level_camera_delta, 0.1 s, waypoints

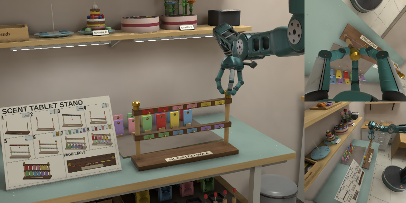R 304 410 1526, -16 96 -23, -89 -24 -38, 30, tips 0 -24 151, 19 11 152, -21 12 152. Base. Camera 667, -1 28 96, 100 3 0

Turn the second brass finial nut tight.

R499500500501423500498t500500500i499499500m501499499 B500500501
